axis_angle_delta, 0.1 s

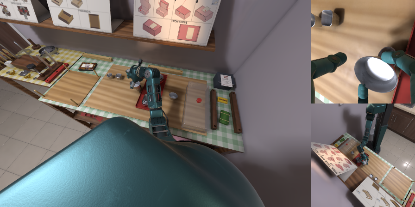R 293 543 109, -10 50 -86, 17 -85 -51, 66, tips 0 -39 152, 37 21 153, -37 21 153. Base. Head 49 59. Camera 75 51 651, 34 39 -85, 75 -66 0

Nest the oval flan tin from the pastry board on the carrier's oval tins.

position: 4.9 -0.5 0.8; rotation: -0.23 -0.16 0.96 1.0; gripper: 5.1; thumb: 0.0 0.0 0.0; index: -0.7 -0.4 -0.1; middle: 0.7 -0.4 -0.1
base: 0.0 0.0 0.0
head: -0.1 0.0
